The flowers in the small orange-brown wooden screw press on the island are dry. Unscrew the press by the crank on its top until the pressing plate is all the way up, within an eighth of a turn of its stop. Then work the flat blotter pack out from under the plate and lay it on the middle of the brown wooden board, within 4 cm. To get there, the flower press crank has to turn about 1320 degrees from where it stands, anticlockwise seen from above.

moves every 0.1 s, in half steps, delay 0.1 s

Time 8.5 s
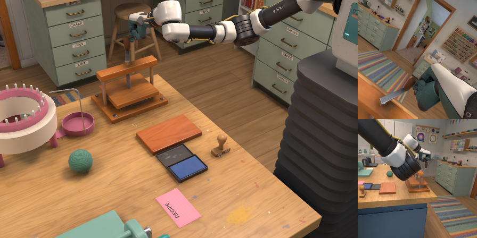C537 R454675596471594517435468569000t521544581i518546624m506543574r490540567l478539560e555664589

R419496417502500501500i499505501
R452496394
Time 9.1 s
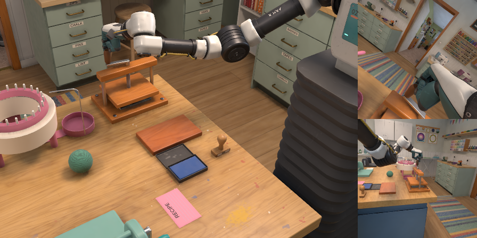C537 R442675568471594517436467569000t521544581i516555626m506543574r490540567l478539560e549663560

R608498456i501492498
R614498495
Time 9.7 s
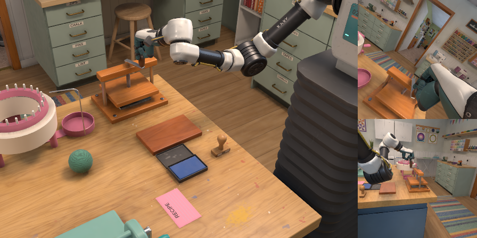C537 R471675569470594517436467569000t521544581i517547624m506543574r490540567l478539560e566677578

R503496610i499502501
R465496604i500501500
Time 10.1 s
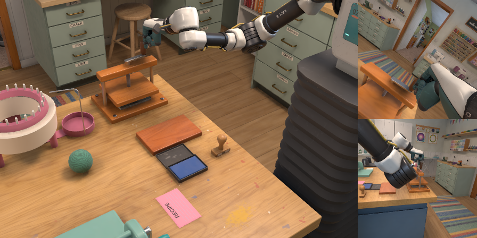C537 R470675590470594517436467569000t521544581i518544623m506543574r490540567l478539560e565667601

R395494527i499503501
R390496487
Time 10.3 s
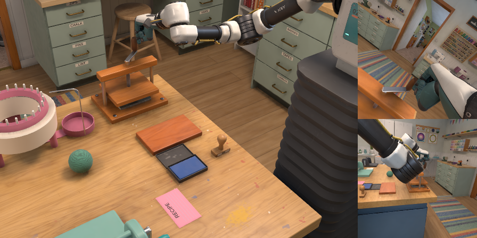C537 R463675595471594517436467569000t521544581i518543622m506543574r490540567l478539560e563665600

R398496453i499502501
R420498420
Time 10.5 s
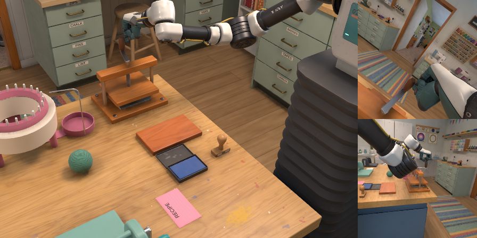C537 R452675595471594517436468569000t521544581i518543622m506543574r490540567l478539560e556664590

R447496398i500501500
R484496388i500499500
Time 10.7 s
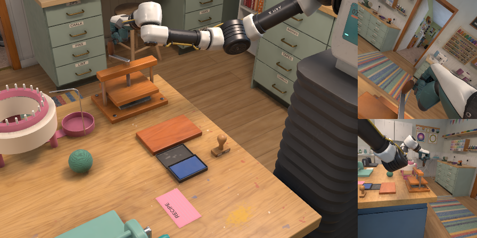C537 R441675586471594517435468569000t521544581i518544623m506543574r490540567l478539560e547660570

R517494388
R555496404i500498499
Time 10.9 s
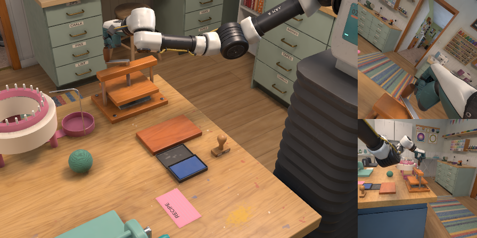C537 R440675574471594517435467569000t521544581i517546624m506543574r490540567l478539560e547660562

R584496421i501495498
R604498455
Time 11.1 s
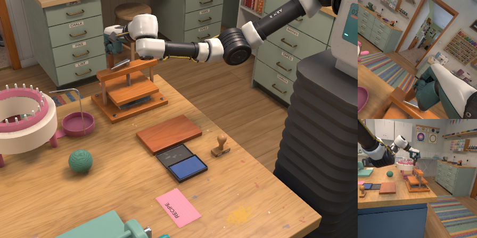C537 R446675564470594517436467569000t521544581i517546624m506543574r490540567l478539560e552665559

R612496487
R611498525i501495497
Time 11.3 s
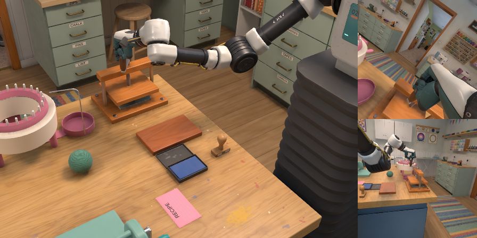C537 R456675560470594517436467569000t521544581i518545623m506543574r490540567l478539560e558672561

R597498557
R571498588i500498499
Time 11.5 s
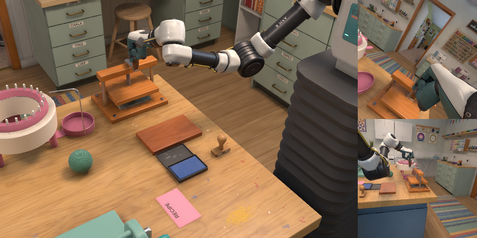C537 R465675562470594517436467569000t521544581i518542622m506543574r490540567l478539560e562675565

R544496605
R503496610
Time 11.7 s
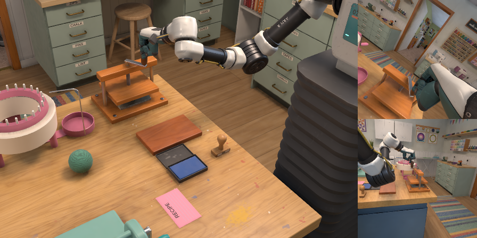C537 R474675573470594517436467569000t521544581i519538620m506543574r490540567l478539560e567676585

R472496604
R444496585
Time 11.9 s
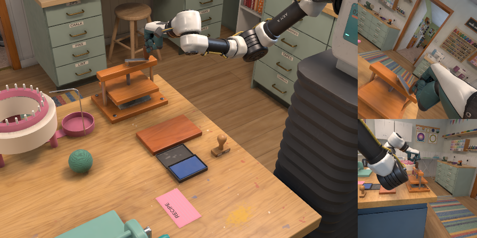C537 R474675582470594517436467569000t521544581i519538620m506543574r490540567l478539560e568673593

R428496559
R424496531i499503501
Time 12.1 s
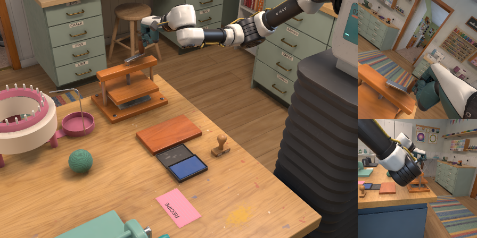C537 R467675593471594517436467569000t521544581i519538620m506543574r490540567l478539560e564665602

R433496510
R450496497i499504502
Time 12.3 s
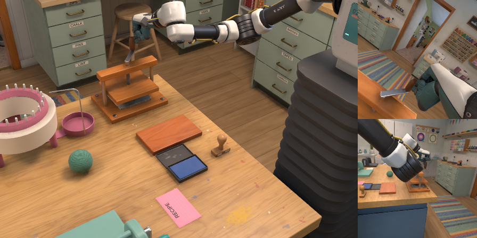C537 R459675596471594517435468569000t521544581i519538620m506543574r490540567l478539560e560665597

R465496494
R484496495
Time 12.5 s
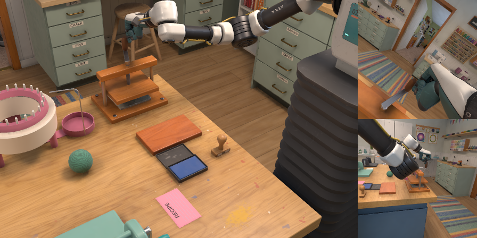C537 R454675595471594517435468569000t521544581i519539620m506543574r490540567l478539560e557664593

R497496498
hold
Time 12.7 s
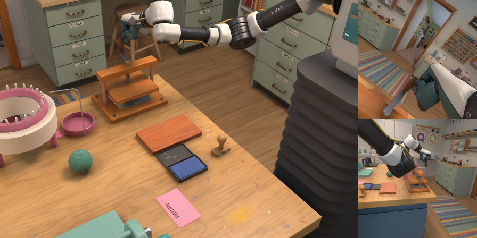C537 R453675595471594517435467569000t521544581i519540621m506543574r490540567l478539560e557664592

Ri499503501
hold
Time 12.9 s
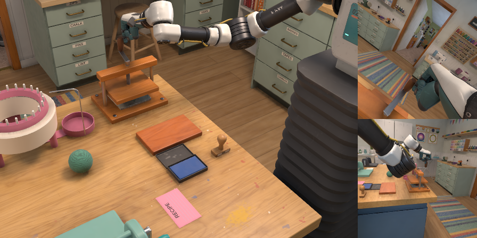C537 R453675595471594517436467569000t521544581i519540621m506543574r490540567l478539560e557664592

R504488498
R508476499
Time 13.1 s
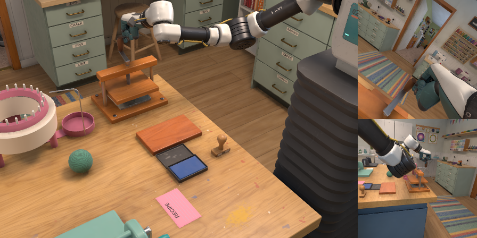C537 R453675595470594517436467569000t521544581i519540621m506543574r490540567l478539560e557664592

R514456498
R519436494500502500500i499504502
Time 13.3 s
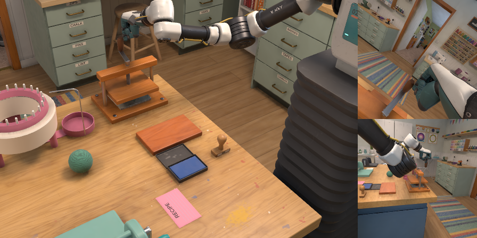C537 R454672595470594517436467569000t521544581i518542622m506543574r490540567l478539560e557664592

R525448474498504499500i499505503
R533490440500506497500
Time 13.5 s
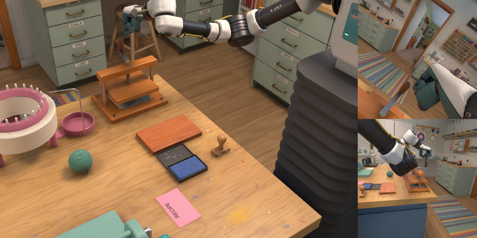C537 R455666595470594517436467570000t521544581i518545623m506543574r490540567l478539560e556663593

R536536415498508496500
R535558409498508496500
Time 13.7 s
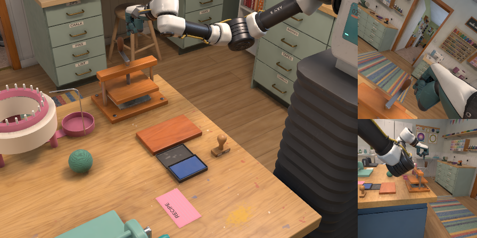C537 R459667588472594517437468571000t521544581i517547624m506543574r490540567l478539560e555664589

R535566414497510498500
R534568418497510498500
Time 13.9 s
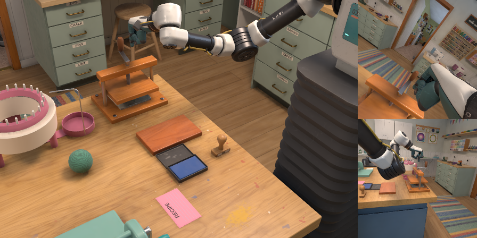C537 R463675576474595517440470574000t521544581i517547624m506543574r490540567l478539560e559672576

R531568421495510496500
R530570420495510496500
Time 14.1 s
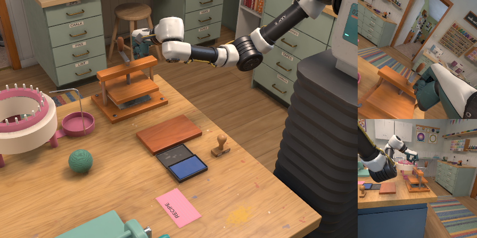C537 R466683568475595517442471577000t521544581i517547624m506543574r490540567l478539560e562675568

R528570419497512498500
R527570420497512498500
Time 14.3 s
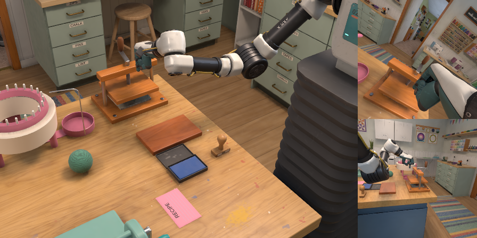C537 R468688562477596517444473579000t521544581i517547624m506543574r490540567l478539560e563676564

R524570421497510498500
R524574421498510499500
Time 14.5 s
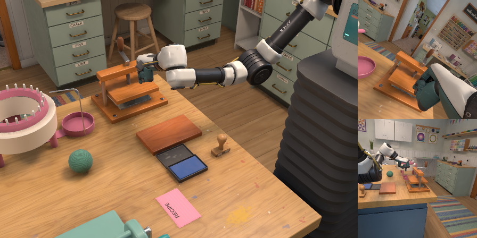C537 R471698552479596517448474582000t521544581i517547624m506543574r490540567l478539560e567678553

R523572422498508499500
R523574422498508499500
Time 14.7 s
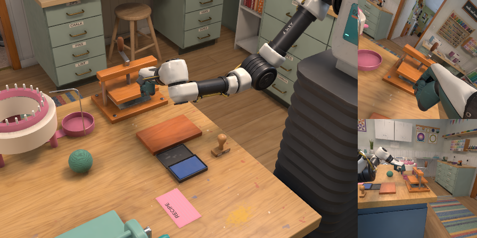C537 R474706544480596517451475583000t521544581i517547624m506543574r490540567l478539560e569678546

R522572427497506500500
R522568434497506500500
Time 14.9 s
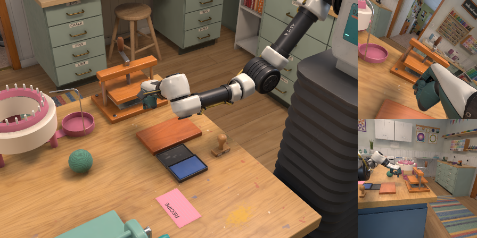C537 R476713536480597517453475585000t521544581i517547624m506543574r490540567l478539560e570676540

R520554450
R515538464500502500500
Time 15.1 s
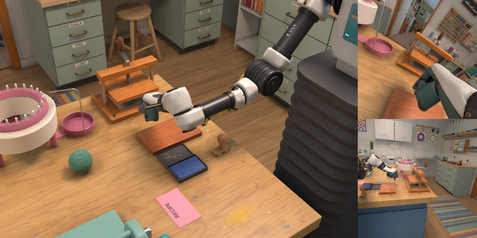C537 R477720531481597517454476586000t521544581i517547624m506543574r490540567l478539560e571675536

R510522480500502500500
hold
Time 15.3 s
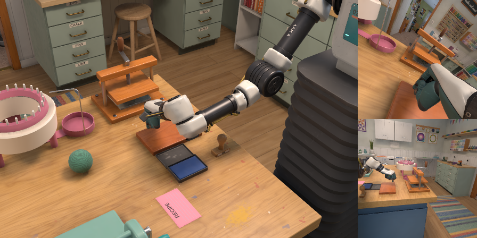C537 R478723528481597517455476586000t521544581i517547624m506543574r490540567l478539560e571674534

hold
hold
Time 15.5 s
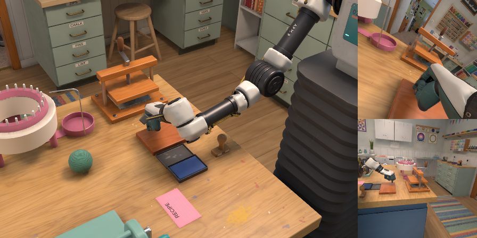C537 R478723528481597517455476586000t521544581i517547624m506543574r490540567l478539560e571674534

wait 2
R502496501
hold
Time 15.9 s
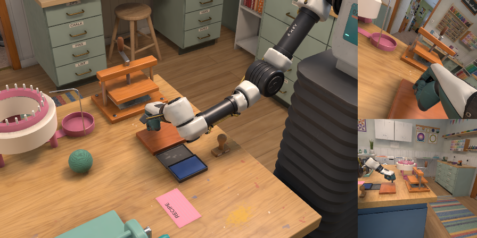C537 R478723528481597517455476586000t521544581i517547624m506543574r490540567l478539560e571674534

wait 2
Rt501501501i499507502m500500501
Rt511511509i497533505m500500516r500500506l500499501
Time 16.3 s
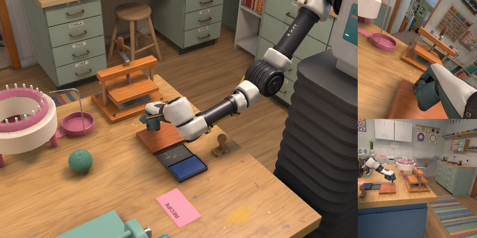C537 R478723528481597517455476586000t521544581i517547624m506543574r490540567l478539560e571674534

Rt527525514i503565497m498529546r498509533l500499514
Rt539534509i510582477m498581544r493550553l491521541
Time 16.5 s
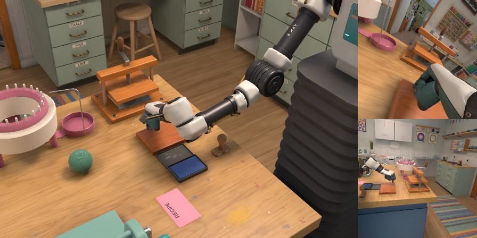C537 R478723528481597517455476586000t524547583i516556627m506543578r490540568l478539560e571674534

Rt535531498i514566467m500609506r488600526l478564537
Rt521521491i514537472m502584478r490594497l474580510
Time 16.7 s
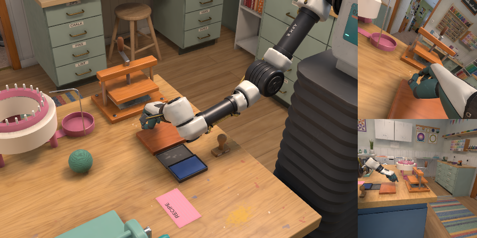C537 R478723528481597517455476586022t555571596i522622616m503595628r485565615l475546591e571674534

Ri509513485l482560486
Ri505505494m501511488
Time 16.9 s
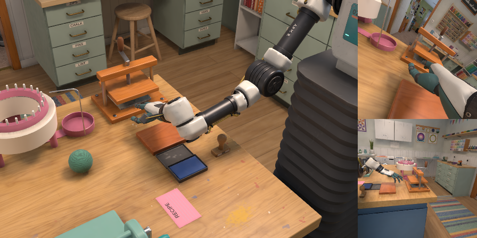C537 R478723528481597517455476586047t567583591i529642599m505647609r479628612l458595604e571674534

Ri502502497r499508491l498509490
Rt500501499l499506493
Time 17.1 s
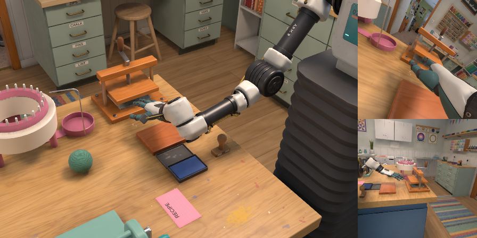C537 R478723528481597517455476586049t569587587i533645595m506656600r478643600l452618589e571674534

Rl499504495
R501504506
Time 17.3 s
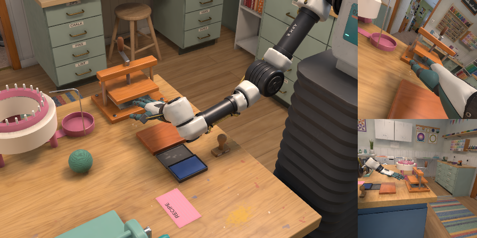C537 R478723528481597517455476586050t568587587i534646593m506657597r477647595l451622584e571674534

R499518512503500502500
R496534525505500504500
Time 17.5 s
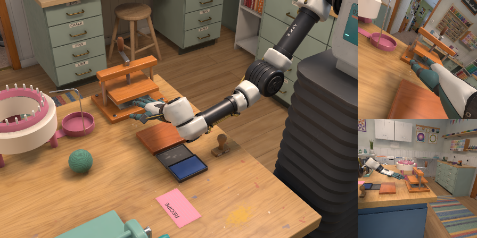C537 R478724529481597517455476586049t568587587i534646593m506657597r477648593l451624582e570674535

R492548534506500505500
R484546545509500504500
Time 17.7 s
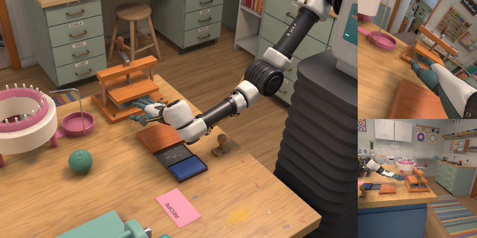C537 R477728532480596519455473585049t568587586i534646593m506657597r477648593l451624582e569674536

R477536548508500503500
R472520547505500504500
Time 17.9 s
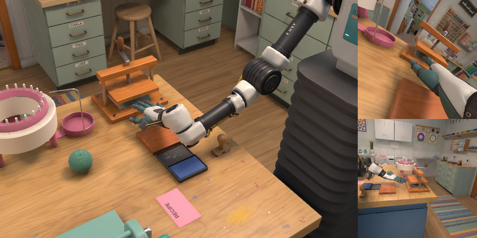C537 R475733537478595523456470584049t568587586i534646593m506657597r477648593l451624582e566672537

R473512542
R476506539
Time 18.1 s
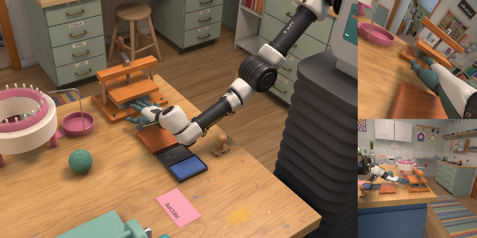C537 R472736542477594524456468584049t568587586i534646593m506657597r477648593l451624582e563671539

R480502533
R489502522498500499500
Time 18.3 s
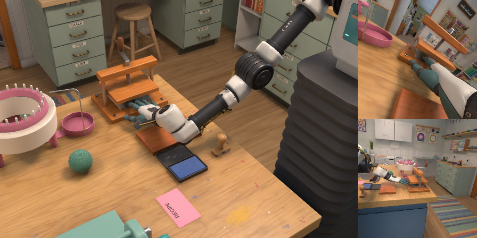C537 R469737545477594524456468584049t568587586i534646593m506657597r477648593l451624582e561669540

R497506508494500498500
R503510500492498497500r500501499
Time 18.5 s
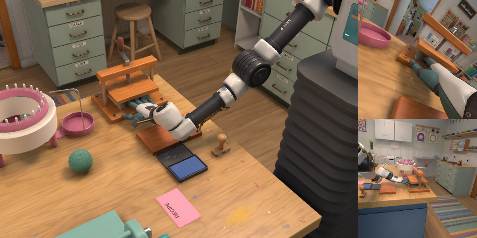C537 R468737547478595523456469584049t568587586i534646593m506657597r477648593l451624582e560668540

R507514498491498496500m500500499
R506516499m500499501r500499501
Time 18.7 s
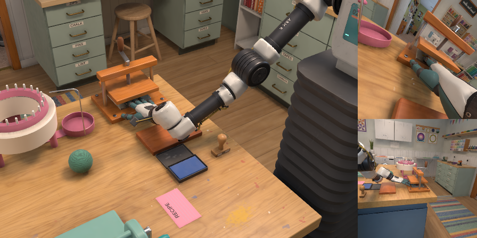C537 R468738547478595521456471585050t568587586i534646593m506659595r477650591l451624582e560668540

R506514499494500495500m500499502r500498503
R508512493492500494500
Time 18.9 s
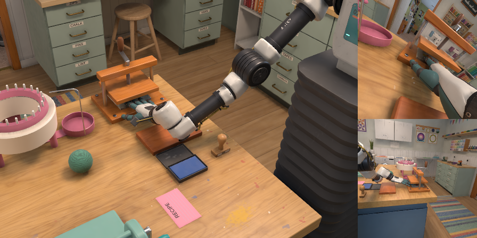C537 R468738547478595521455472585051t568587586i534647592m506660594r477651589l451624582e559668540

R514510485488498493500i500499502m500498503r499497504
R523504472483498492500m499497505r499496505
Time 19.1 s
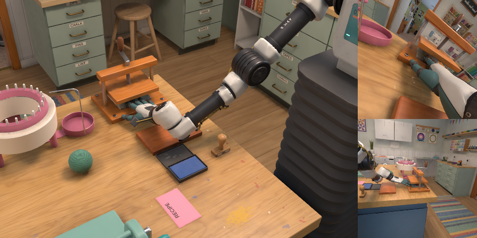C537 R468738546480596520455473585052t568587586i534648591m506661592r477652588l451624582e560669540

R534498458480498490500i500497504r499495507
R541496448478498489500m499495507r499494508
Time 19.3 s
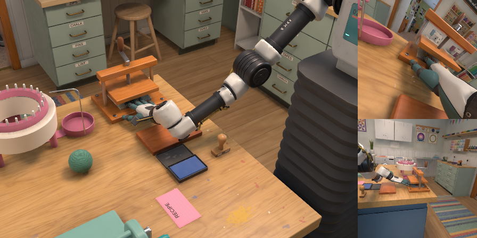C537 R470737544481597516454476586052t568587586i534648591m506661592r477652588l451624582e563672541

R542496447477498488500m499493509
R534492458481500488500i500498503m499492510r499494508
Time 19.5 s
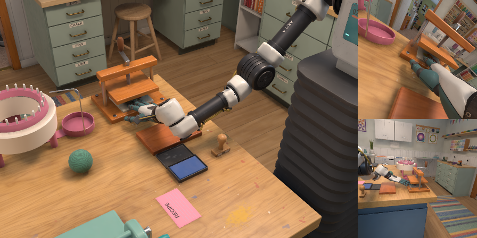C537 R473736541483598513453481586051t568587586i534647592m506661593r477651589l451624582e565673541

R524484475i500498503m499491510r499494507
R514472485i500499501m499492510r499495506
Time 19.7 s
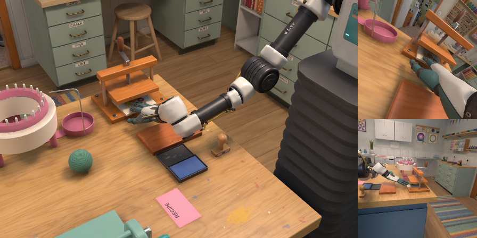C537 R476734536486599508452486587050t568587586i534646593m506659594r477649591l451624582e568675540

R511458488i500501499m499492509r499497503
R510460490m499494507r499500499
